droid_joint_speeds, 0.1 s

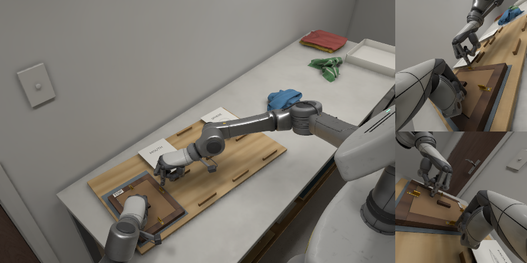R joints 57 43 -65 84 -96 21 164, 666 9 798, 24 34 -91, 50 76 41, 0, tips 23 48 87, 19 51 134, 7 47 80, -10 44 71. L joints 61 65 -94 107 -29 -13 109, 617 133 785, 28 -28 -92, -65 65 -39, 0, tips 22 -47 87, 19 -49 133, 7 -47 80, -11 -44 71. Torso joints 620. Base. Camera 39 442 1677, 54 -53 -65, -71 -70 -2

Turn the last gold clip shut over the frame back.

[0.01, -0.09, -0.01, -0.08, -0.05, -0.01, 0.03, 1.00, 0.000, 0.000, 0.000, 0.000, 0.000, 0.000, 0.000, 0.000, 0.000, 0.000, 0.000, 0.000, 0.00, 0.00, 0.00, 0.00, 0.00, 0.00, 0.00, 1.00, 0.000, 0.000, 0.000, 0.000, 0.000, 0.000, 0.000, 0.000, 0.000, 0.000, 0.000, 0.000, 0.000, 0.000, 0.000, 0.00]
